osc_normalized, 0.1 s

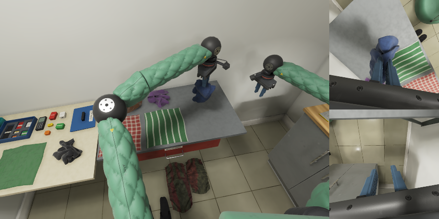R 718 -567 892, -1 0 -100, 100 9 -1, 31. L 755 -209 1045, 0 1 -100, -57 82 1, 8. Base. Camera 145 148 1645, 64 -13 -75, -28 -96 -7

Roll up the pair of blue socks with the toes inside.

[0.000, 0.000, 0.000, 0.000, 0.000, 0.000, 0.44, 0.017, 0.020, 0.003, -0.003, -0.003, 0.096, 0.90, 0.000, 0.000, 0.000]
